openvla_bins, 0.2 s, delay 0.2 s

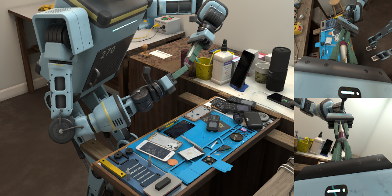R 143 -111 1362, 78 -57 27, 23 -14 -96, 11. L 168 -152 1374, -50 84 -24, -43 0 90, 22. Base. Camera 1535, 0 -88 -47

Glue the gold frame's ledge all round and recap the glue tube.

128 128 128 128 128 128 19 129 127 128 128 128 128 48 128 128 128
